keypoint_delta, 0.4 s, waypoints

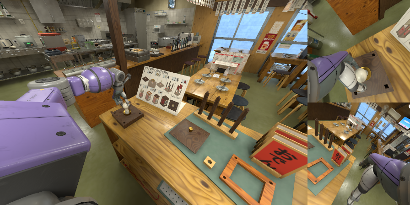R 504 201 -49, 0 100 0, 65 0 76, 96, tips 15 -12 123, 21 106 124, 4 106 125, -13 107 122. L -198 445 558, 41 88 -25, 75 -48 -45, 34, tips 15 -13 124, 15 -81 126, 6 -43 74, -10 -40 66. Base. Head 40 37. Camera 556, 0 60 80, 100 0 0

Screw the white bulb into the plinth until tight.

R500500500 L496500447507503644508498561t500500500i500500500m500500499r500500500 E500500
